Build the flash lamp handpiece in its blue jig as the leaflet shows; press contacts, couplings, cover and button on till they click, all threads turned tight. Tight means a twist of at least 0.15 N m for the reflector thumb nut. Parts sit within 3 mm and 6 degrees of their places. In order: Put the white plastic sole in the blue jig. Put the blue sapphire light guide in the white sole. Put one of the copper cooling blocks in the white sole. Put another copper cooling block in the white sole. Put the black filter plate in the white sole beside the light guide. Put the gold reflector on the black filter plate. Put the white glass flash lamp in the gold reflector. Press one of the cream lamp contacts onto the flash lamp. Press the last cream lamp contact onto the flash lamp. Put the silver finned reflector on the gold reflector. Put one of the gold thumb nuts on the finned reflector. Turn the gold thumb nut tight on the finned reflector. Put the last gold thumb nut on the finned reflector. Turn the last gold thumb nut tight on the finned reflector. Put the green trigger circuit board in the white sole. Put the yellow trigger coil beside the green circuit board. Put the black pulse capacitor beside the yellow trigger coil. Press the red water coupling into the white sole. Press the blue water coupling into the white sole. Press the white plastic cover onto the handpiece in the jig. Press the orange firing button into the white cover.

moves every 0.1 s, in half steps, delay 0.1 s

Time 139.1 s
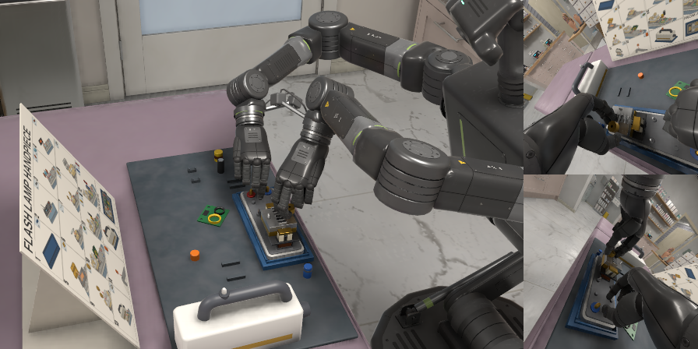C537 R506724536502596473511473404003t515534624i516560625m507543574r490540566l479539559e546678632 L520712510500600500554501584019t515470625i523436626m507436626r490460566l479461560e562654458

L502498499500574500500i500499500m500499500
L502498499502600501500t500492498i500504499m499504498l500500499e522494415
L502500499502616501500t501482494i499509497m499509496r500500497l500500498
L501498498500624500500t502473488i498514495m499515493l501500497e536514392
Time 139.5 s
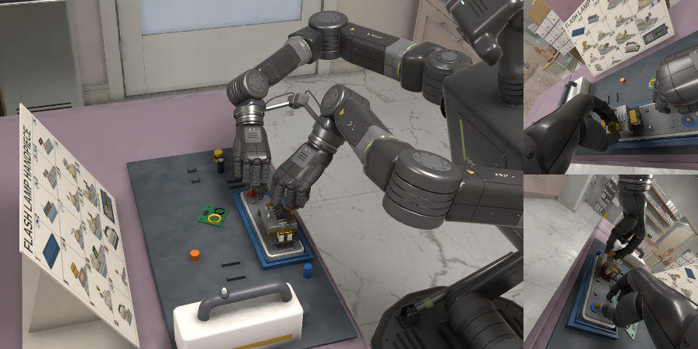C537 R506724536502596473511473404003t515534624i516560625m507543574r490540566l479539559e546678632 L520712510500600500590500543015t516467625i524438625m506436625r490460566l479461559e566654443

Rt500484503 L501498496500626500500r500500497
L501498496502616501500t501474489i498513496m500515494r500500497l501499497e540514418
L499496498502602501500r500500497
L499496498502592501500r500500497l500500498
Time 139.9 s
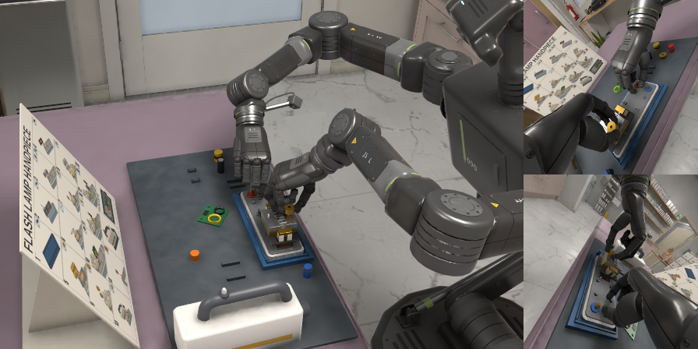C537 R506724536502596473511473404003t515534624i516560625m507543574r490540566l479539559e546678632 L521712510500600499596500471012t517465624i524440625m506438625r490460562l479461556e572657429

Rt500485503 L499498498502586501500r500500497l500500498
L499498498502586499500
L498498499502586499500i497511495r500499498l500499498e491540504
L498498499501592498500
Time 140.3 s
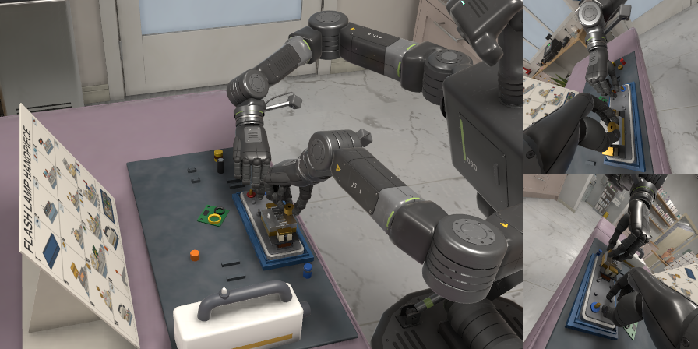C537 R506723536502596473511473404003t515534624i516560625m507543574r490540566l479539559e546678632 L521712509500600500556500417012t517466624i524441625m507438625r491460559l479460553e574665423

L498498499500596500500
L498498501500600500500t499473489r499499499l500499499
L498498501501612498500e456528585
L498498501501624498500
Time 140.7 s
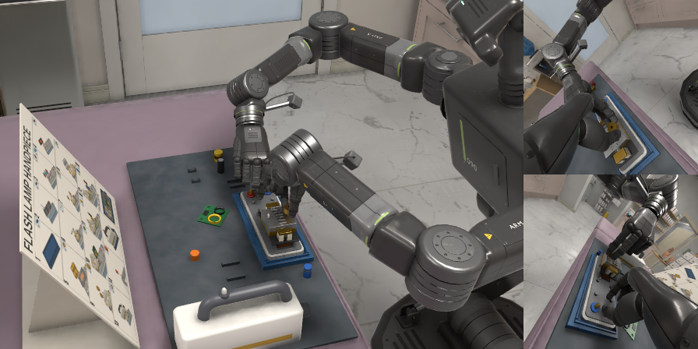C537 R506723536502596473511473404003t515534624i516560625m507543574r490540566l479539559e546678632 L520712509499600500492500400012t518466624i523440625m507439625r490459557l479459552e567673433

Rt500485503 L499498504501628498500t497474489m499513494r500499499l500499499e453486632
L499498504501618498500e467460634
L501496504501576498500
hold
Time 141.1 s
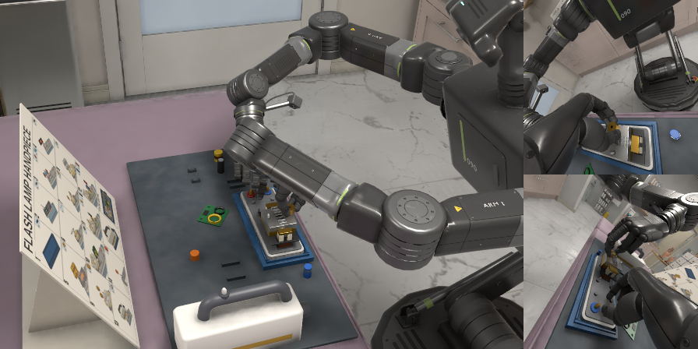C537 R506723536502596473511473404003t515534624i516560625m507543574r490540566l479539559e546678632 L520712509500600501422500438012t518466624i523440625m506439625r490458556l478458551e560669455

L501496502500506500500
hold
L502498501500500500500t496474489r500499499
hold
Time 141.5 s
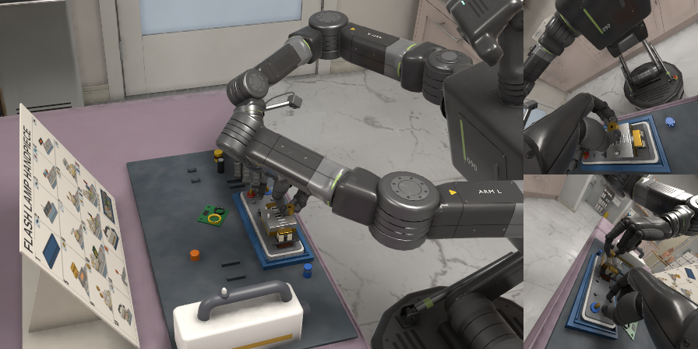C537 R506723536502596473511473404003t515534625i516560625m507543574r490540566l479539559e546678632 L520712509500600501418500443012t518466624i523440625m506439625r490458556l478458551e560669456

Rt499484502
hold
hold
L501498502498492499500t497485495i499507498m500508497
L501496504498478499500t500499500i500501500m500501500
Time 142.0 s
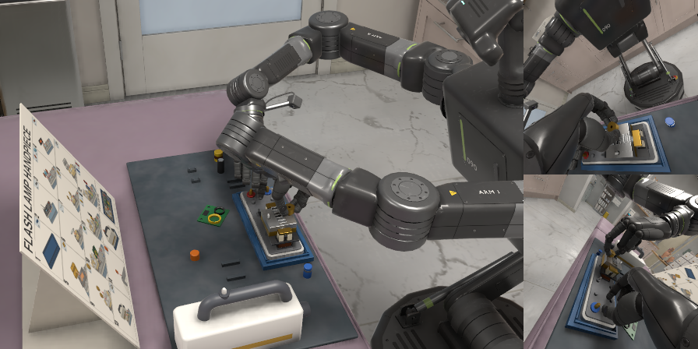C537 R506723536502596473511473404002t515534624i516560625m507543574r490540566l479539559e546678632 L520712509500600501418501442012t517466624i523440625m506438625r490457556l478458551e560669455

L501496504498450499500t500501500i500499500m500499500
L501498502500414500500t500501500i500498500m500499500e523500409
L502498501500388500500t499501499i499498499m500498499
L502498499500378500500t500501500i499498500m500497500e549476385
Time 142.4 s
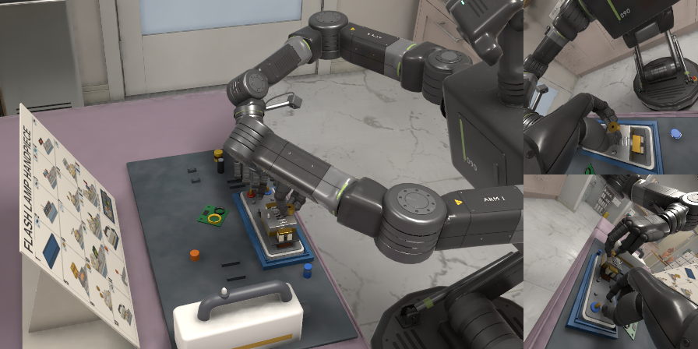C537 R506724536502596473511473404002t515534624i516560625m507543574r490540566l479539559e546678632 L520712509499600500449499414017t517469625i524437625m506437626r490457556l478458551e565668440

L504498499502380499500t500504500i500496500m500497500r500501502l500501501
L504496499502392499500t499504499r500502506l501502505e548434430
L504496501502404501500t499503499i501498500r500501504l500502504
L502498501502412501500t499501500r500502504l501502504e534402489
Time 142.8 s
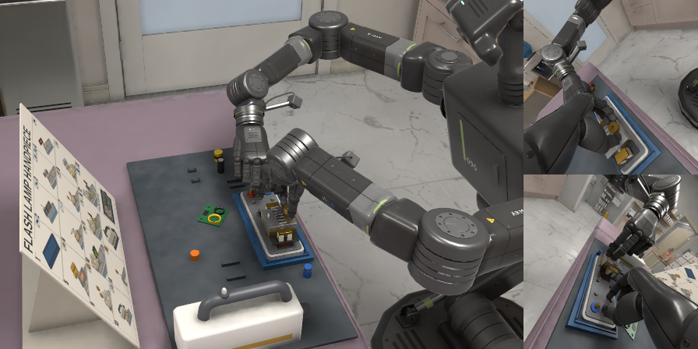C537 R506723536502596473511473404002t515534624i516560625m507543574r490540566l479539559e546678632 L520712509500600500524500403025t516473624i523433625m506434625r490459559l478460554e574657426

L504500501502420501500r500501505l500501504
Rt499483503 L502498499502424501500
L502498501500428500500r500499503
L502498501500428500500r500500502l501500502e508438546
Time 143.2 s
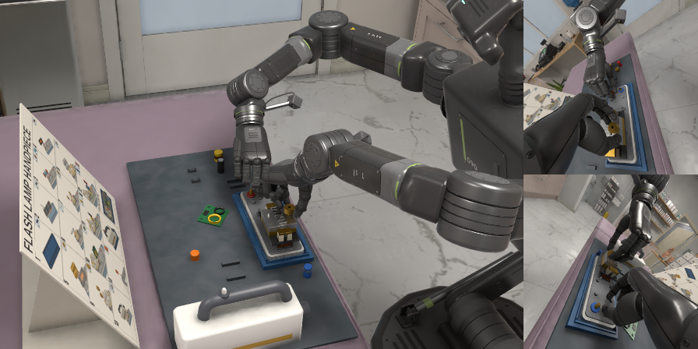C537 R506723536502596473511473404003t515534624i516560625m507543574r490540566l479539559e546678632 L520712509500600500571500430025t516473624i524433625m506434625r490460565l478461558e579637431

L501498502500426500500e492486529
L500500500500424500500e477524516
L500500500500408500500e466526538
L499496502500392500500
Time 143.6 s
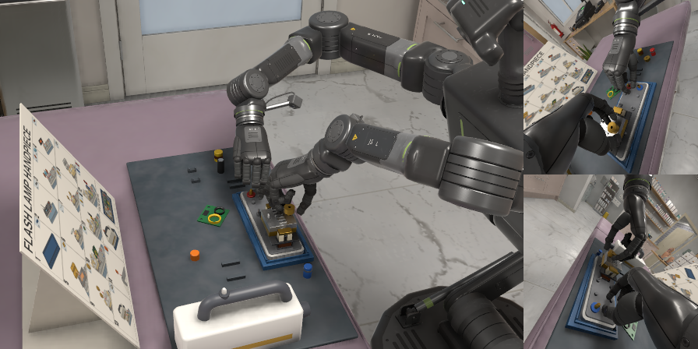C537 R506723536502596473511473404002t515534624i516560625m507543574r490540566l479539559e546678632 L520712509500600500597500475025t516473625i524433625m506434625r490460566l479461560e575637437

L501498504500380500500
L499496502499374502500e458520598
Rt499483502 L499498502500374500500e444578582
L502500501499382498500e447598570
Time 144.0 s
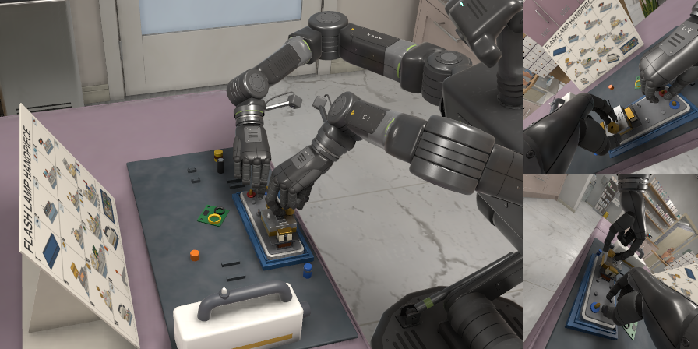C537 R506723536502596473511473404002t515534624i516560625m507543574r490540566l479539559e546678632 L520711510499600500584501554025t516473625i524433625m506434625r490460566l479461560e567642454

L504504499499420498500
L504500499499464498500
hold
hold
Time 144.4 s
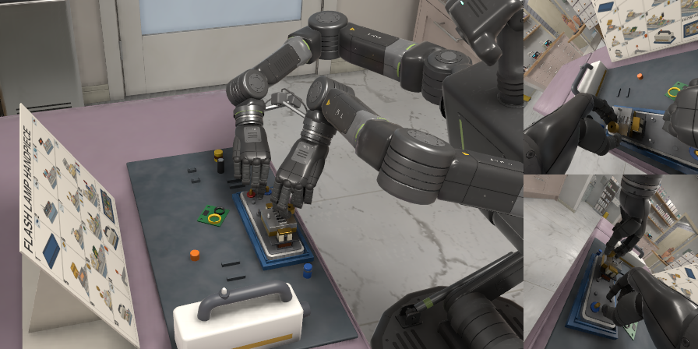C537 R506724536502596473511473404002t515534624i516560625m507543574r490540566l479539559e546678632 L520712510500600500551500586025t516473625i524433625m506434625r490460566l479461560e563650460

hold
L502500501500504500500t499495500i500504500m500505500
L502500499500516500500e499506487
L502500499500538500500t500495500i500505500m500506500e499520466
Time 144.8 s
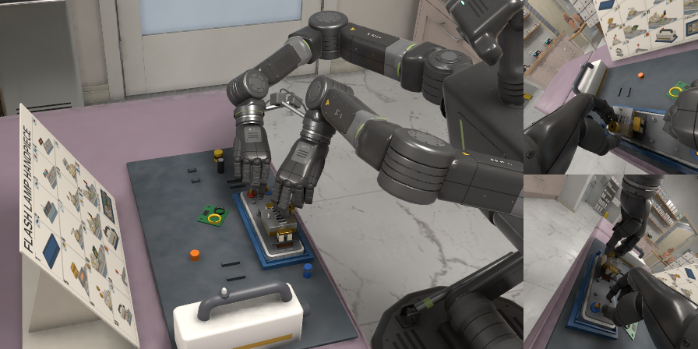C537 R506723536502596473511473404003t515534624i516560625m507543574r490540566l479539559e546678632 L520712510500600500553500585021t515471625i524435625m506435626r490460566l479461560e563651459

L501500498500566500500t500495500i500505500m500500499
L500498500500592500500t500495500i500505500
L502500501502614501500t500497499i499502500m500503499
L502500499502622501500t501488496i499505498m500510497r500499498l500500498e535512389
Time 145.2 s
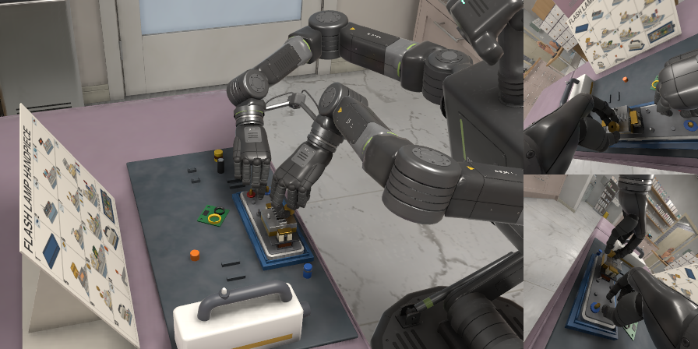C537 R506723536502596473511473404003t515534624i516560625m507543574r490540566l479539559e546678632 L520712510500600499587500549015t515467625i524439626m506436625r490460566l479461560e566653444

L504500495500624500500t502479491i498509496m499514495r500500497l500500497
L501498496500618500500t502473488i498512495m499516493
L501498496502606501500r500500497l501500497
L499498496502598501500t499475489m500516493r500500497e525532447
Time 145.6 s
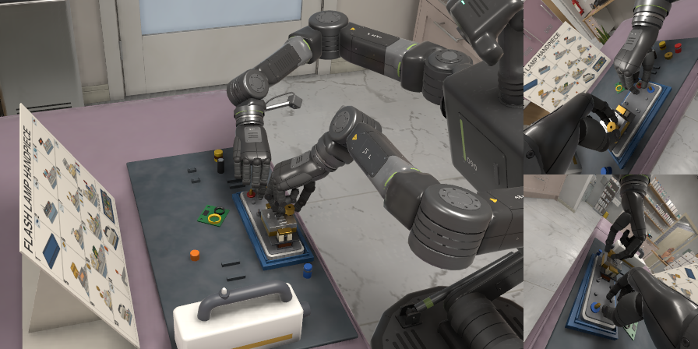C537 R506723536502596473511473404003t515534624i516560625m507543574r490540566l479539559e546678632 L521712510500600499597500477011t518465624i524441625m505438625r491460564l479461557e571657430

L497496497502592501500l501499498
L496496499502590499500t497476489r499500497l500500498
L496498499502590499500
L496498499502590499500t497474489r500499497l500500498e483542518
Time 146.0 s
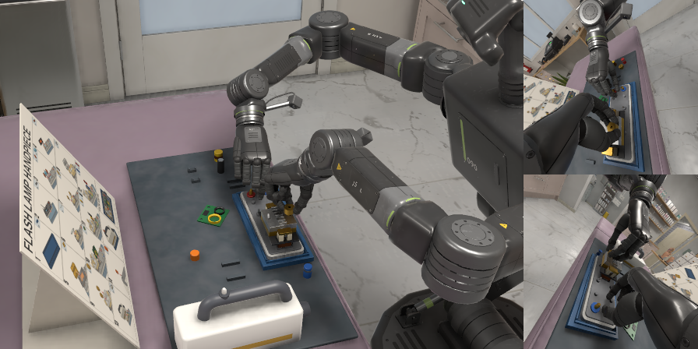C537 R506723536502596473511473404003t515534624i516560625m507543574r490540566l479539559e546678632 L521712510500600499557500418010t518465624i524442624m505439625r490460560l479461554e574666423

Rt500484502 L496496499502594499500
L496496501501600498500
L496498501501612498500t496474489i498509497m500514494r499499498l500499499
Rt500485503 L496498501500620500500e451512609
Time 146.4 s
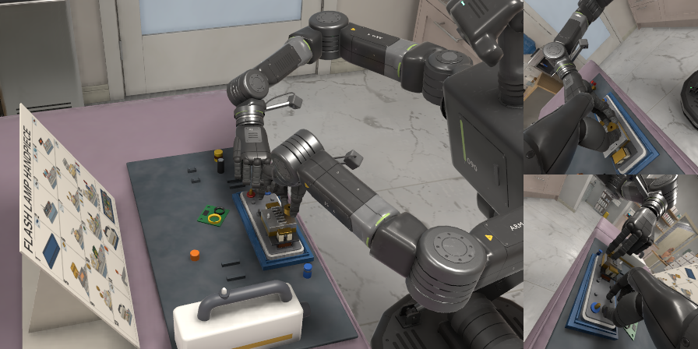C537 R506724536502596473511473404003t515533624i516560625m507543574r490540566l479539559e546678632 L521712509500600500503500400010t519465624i524442624m506439625r491459558l479460553e570672429

L497498503502628499500e453486630
L498496506501620498500t495475489r500498499l500499499e464462635
Rt500486503 L498496506501582498500
L500496506500534500500
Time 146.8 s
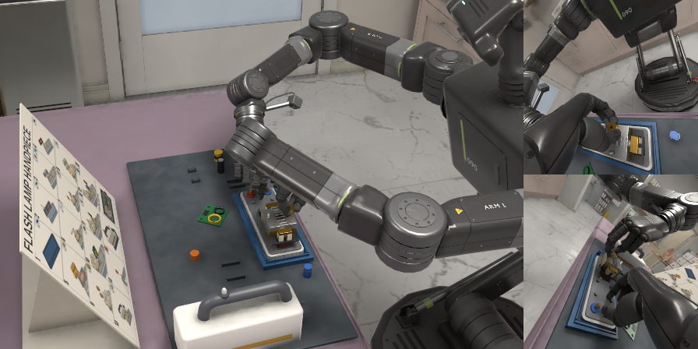C537 R506723536502596473511473404003t515533624i516560625m507543574r490540566l479539559e546678632 L520712509500600500428500431011t518465624i524441625m506439625r490458556l478459552e561671451

hold
Lt494475489
hold
L502498501500500500500
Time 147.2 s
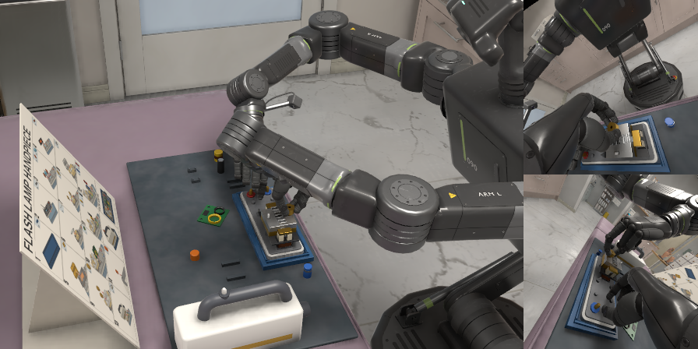C537 R506723536502596473511473404003t515534624i516560625m507543574r490540566l479539559e546678632 L520712509500600500418500442011t518465624i524441625m506438626r490457556l478459551e560670456

hold
Rt500486503 Lt493475489i498509497
hold
Lt496478490i498507497m500515493
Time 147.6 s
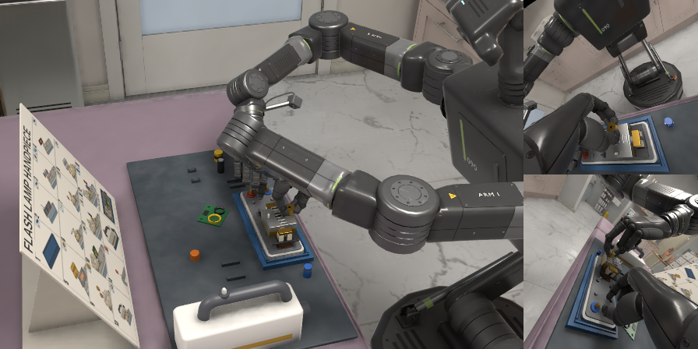C537 R506723536502596473511473404002t515534624i516560625m507543574r490540566l479539559e546678632 L520712508500600500418500443011t516465624i524442625m506438626r490457556l478459551e560670455

L500498506501488498500t498489497i499503499m500507498
L500496508501472498500t502500500i500499500m500501500e504494478
Rt500485502 L500496508500438500500t502501500i500498500m499499500e513492439
L500498506498404499500i500498500m499498500e527494402
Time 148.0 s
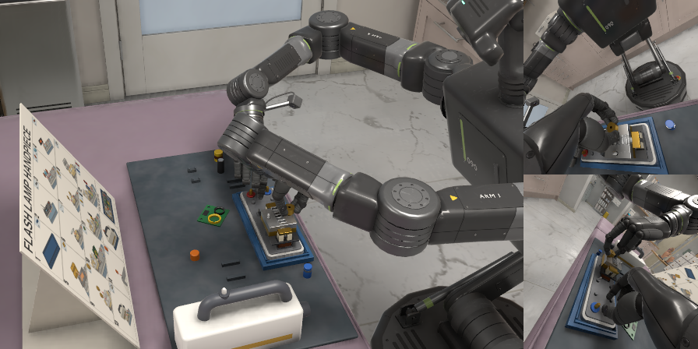C537 R506723536502596473511473404002t515534625i516560625m507543574r490540566l479539559e546678632 L520712509500600500426500433014t516467624i524440625m507437626r490457556l478459551e562669450

L502498501500382500500t499500500i500499500m500497500
Rt499484502 L502496499502376501500t499502499i500497500m500496500e550476389
L504496499504382501500t500504499i499495500r500502504l500500503
Rt499483502 L504496501502396501500t500504499i499495500m500499499r500501504l500501503e544440440
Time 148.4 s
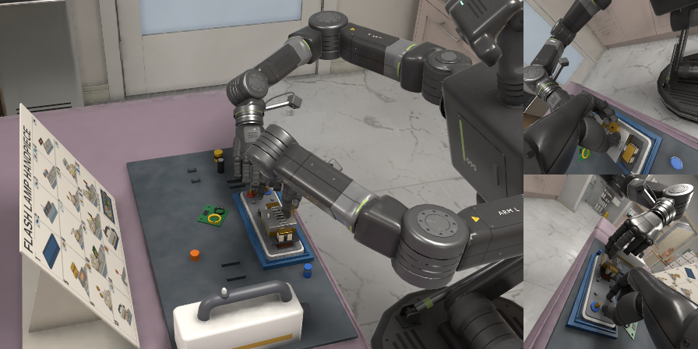C537 R506724536502596473511473404002t515534624i516560625m507543574r490540566l479539559e546678632 L520712509500600499495499400021t516471624i524437625m506433626r490457556l478459551e570665429

L504498501502408499500t499502500i500497500r500502507l501502506
L502498501502414501500l500501503e527416491
Rt500484503 L502498501502422501500r500500503l500500503
L502498501502424501500r500500502l500500502
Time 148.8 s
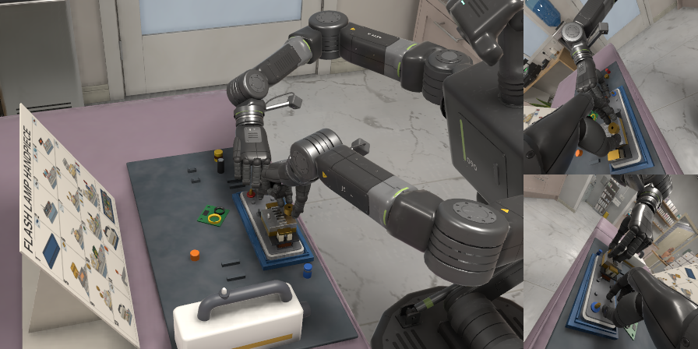C537 R506724536502596473511473404003t515534623i516560625m507543574r490540566l479539559e546678632 L520712509500600500555500417025t515473624i524433625m506433625r490459563l478460556e576649425

L502498501500424500500r500500502
Rt500485503 L502498501500424500500e495468532
Re499508498 L502498501500422500500r500500502l501500501e480516521
L500500500500412500500e465540530
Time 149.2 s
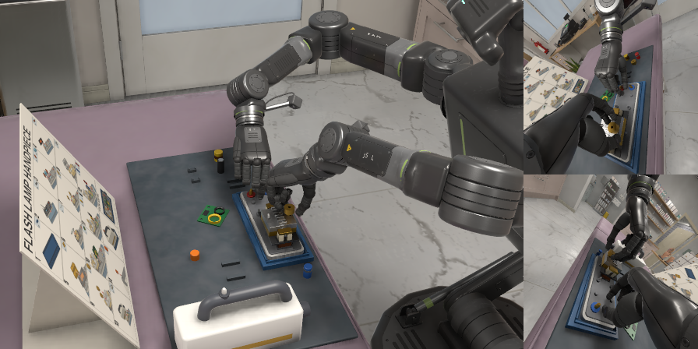C537 R506724536502596473511473404002t515534623i516560625m507543574r490540566l479539559e546678632 L521712510500600500589500455025t515473624i524433625m506433625r490459565l478460558e576642431

L500498500500396500500
L499498502500380500500
Rt500485503 L499496502499376502500
L501498502500374500500l500501501e456532604
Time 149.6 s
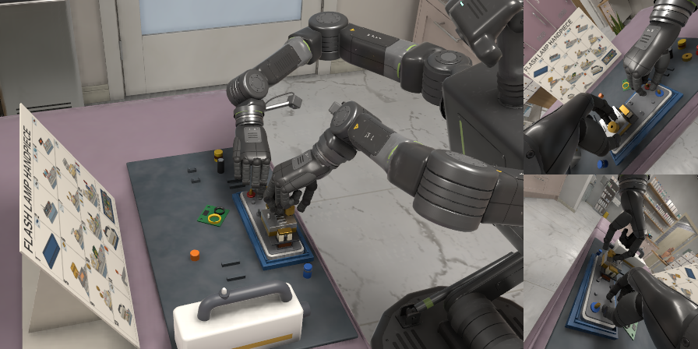C537 R506724536502596473511473404003t515534624i516560625m507543574r490540566l479539559e546679632 L520712510500600500596500526025t515473624i524433625m506433625r490459566l479460559e569643446

L502498501498376499500e453580589
L502502499499402498500
L504504499499446498500
hold
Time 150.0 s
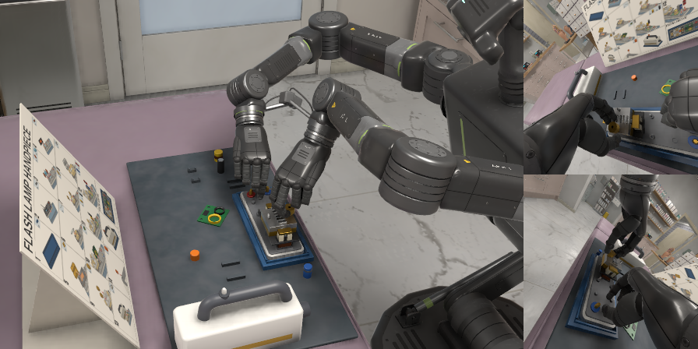C537 R506724536502596473511473404002t515534624i516560625m507543574r490540566l479539559e546678632 L520712510499600500557500582025t515473624i524433625m506433625r490459566l479461560e563653458

hold
hold
Rt500485503 Lt500499500i500502500m500502500
L500500500501510498500t500496500i500504500m500505500
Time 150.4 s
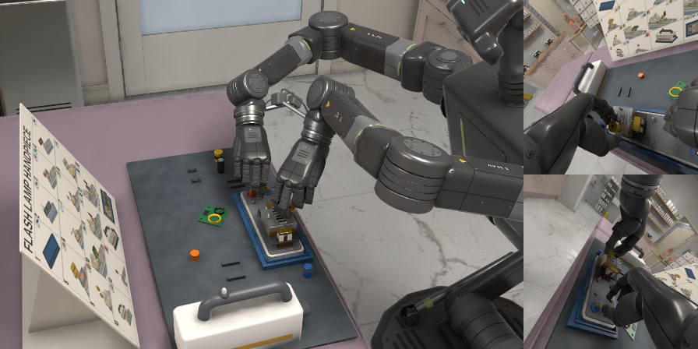C537 R506724536502596473511473404002t515534624i516560625m507543574r490540566l479539559e546678632 L520712510499600500552501586025t515473624i524433625m506433625r490459566l479461560e562654459

L501498498500526500500
L502498499500554500500i500504500m500499500
L502498499500584500500t500497501i500504501m500498500
L502498499500608500500i499500500
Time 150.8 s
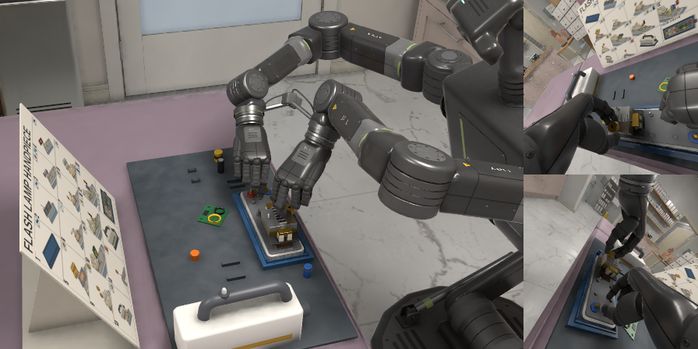C537 R506723536502596473511473404002t515534624i516560625m507543574r490540566l479539559e546678632 L520712510500600499577500564019t515469624i524437626m506434625r490459566l479461560e564653451

Rt499484503 L503498497502622501500t500496500i499499500e532508391
L503500497502626501500t500495499i499505499m500503499
L501500496500624500500t501486495i499511497m500508497r500500497l500499498e540524401
L499498498500610500500t502476490i498515495m500512495l501500497e535518427
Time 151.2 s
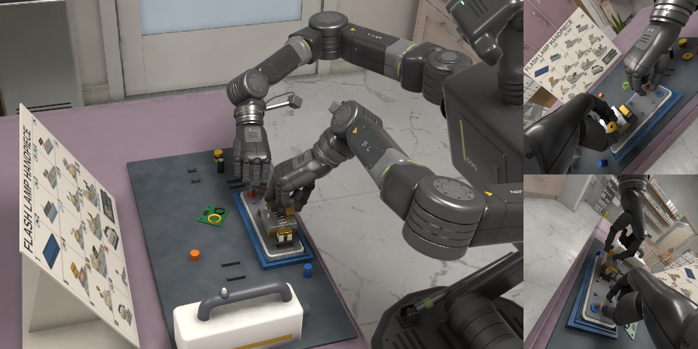C537 R506723536502596473511473404002t515534624i516560625m507543574r490540566l479539559e546679632 L521712510500600500600500494015t516467625i524438626m506435625r490459566l479461560e569655435

L499498498502596501500t502474489i498515495m499512495r500500497l501500497
L499498498502590499500t502474489m499512495r500500497l501499497
L497496497502588499500r500500497l501500497
L497496497502588501500m500512495r500500497l500500498e498542493
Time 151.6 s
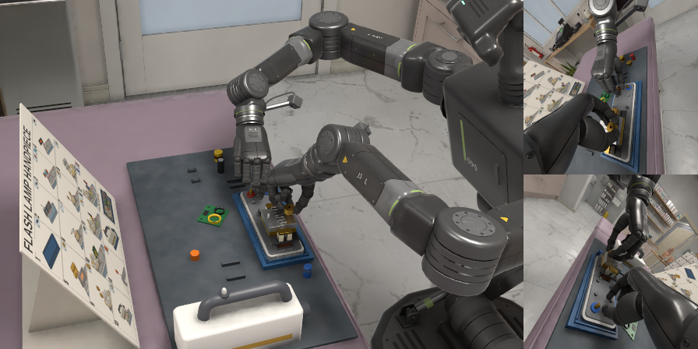C537 R506723536502596473511473404003t515534625i516560625m507543574r490540566l479539559e546679632 L521712510500600499574499433010t517465624i524443625m505437624r490459562l479460556e574660424

L496496499502590501500i497510496r500500497l500500498e490540507
L496496499502594501500
L496496501502596499500t500474489r500499497l500499498
L496498501502604499500e460538568
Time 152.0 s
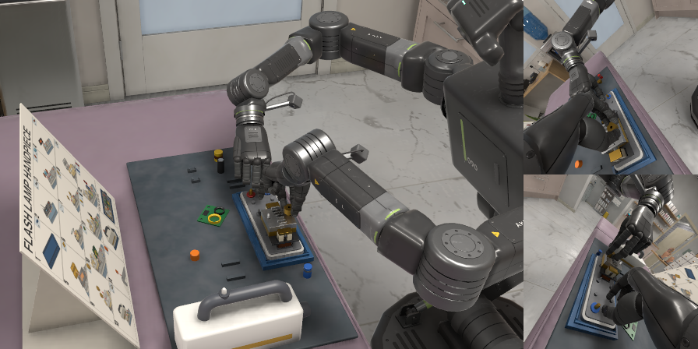C537 R506723536502596473511473404003t515534625i516560625m507543574r490540566l479539559e546678632 L521712509500600499513500401010t518465624i524443625m505438624r490459559l479460553e571671427

Rt500484502 L495498503501618498500
L497496503500626500500t498475489r499499498l500499499
L498498506501630498500e455474639
L498496506501602498500e471454619
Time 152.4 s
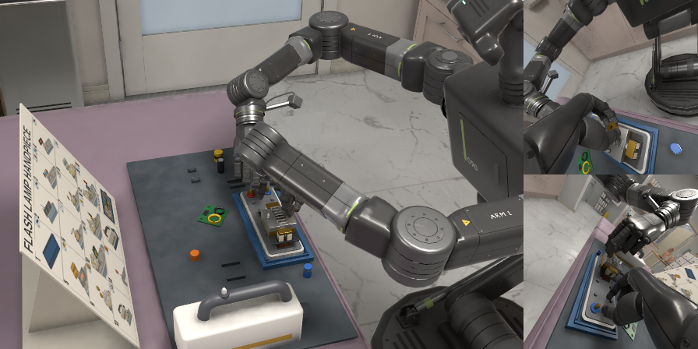C537 R506723536502596473511473404003t515533624i516560625m507543574r490540566l479539559e546678632 L520712509500600500435500424009t519464624i524442625m505438624r490458556l478459552e562672447

L500496508501558498500
L502496507t496475489r500499499l500499499
hold
Rt499485502 L502496507
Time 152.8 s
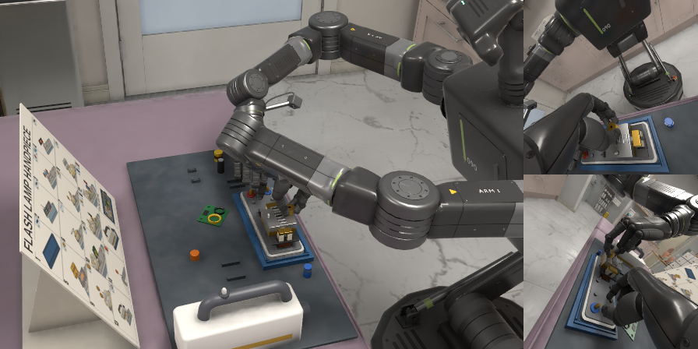C537 R506723536502596473511473404003t515533624i516560625m507543574r490540566l479539559e546678632 L520712509500600500418500442010t518464624i524442625m505438624r490457556l478458551e560668456

L502498501500500500500
Lt495476489i497512495
Rt499485502
L501498502
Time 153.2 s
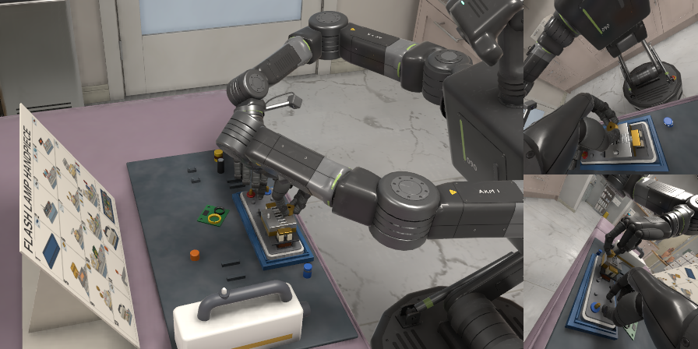C537 R506724536502596473511473404003t515534624i516560625m507543574r490540566l479539559e546679632 L520712508500600500418500443010t516464624i524442625m505437625r490457555l478458551e560668455

Lt497479491i498510496m500510496
L500496506501488498500t499491497i499504499m500505499
L501496511501472498500t501500500i500499500m500501500
L501496511502454501500t501501500i500499500m500499500
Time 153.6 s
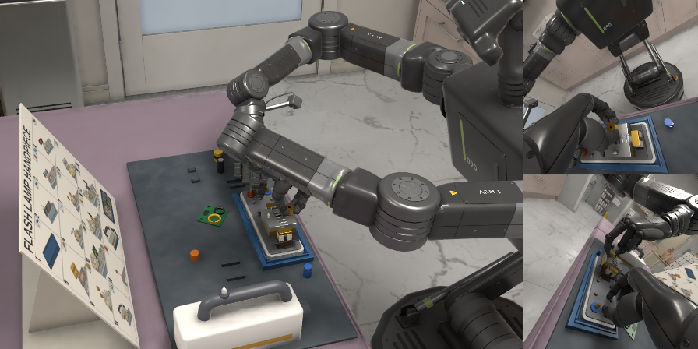C537 R506724536502596473511473404003t515534624i516560625m507543574r490540566l479539559e546679632 L520712509501600500423500436012t517466624i524441625m505436625r490457555l478458551e561669453

L502496509502442501500t500501500i500498500m500498500
Rt500486503 L503498505500436500500t498501500i499498500m500497500e519496433
L501498502501434498500t498503500i499496500m500495500r500500501
L502498501501434498500t497506499i499493499m501496500r500501502l500501501
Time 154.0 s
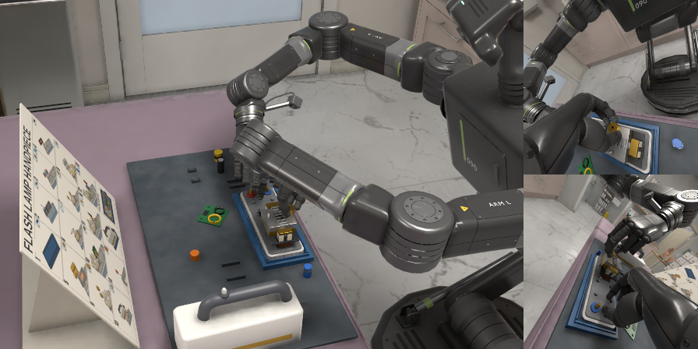C537 R506724536502596473511473404002t515534624i516560625m507543574r490540566l479539559e546679632 L520712510500600499455500411019t518470625i524438625m505433625r490457556l478458551e564668441

L502498499502436501500t497506499i500494500m501498500r500502506l501502505e527488441
L502498499502436501500t497505499m501501500r500501504l501503505
L502496499502436501500t499501500r500501506l501502506
L502500499500434500500r500501504l500500503e526468459
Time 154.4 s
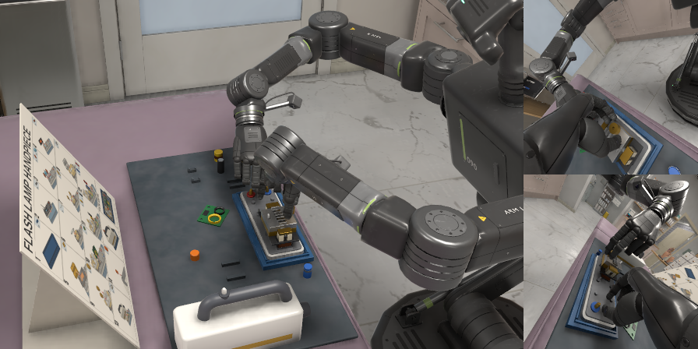C537 R506724536502596473511473404002t515534624i516560625m507543574r490540566l479539559e546678632 L520712510500600500498500400029t515476624i524432625m506432625r490459561l479461556e570665430

L502498499500436500500r500501505l500500503
L502498499500436500500r500500502e525446478
L502498499502436501500r500500502
Rt500484503 L502498501502436501500l501500501
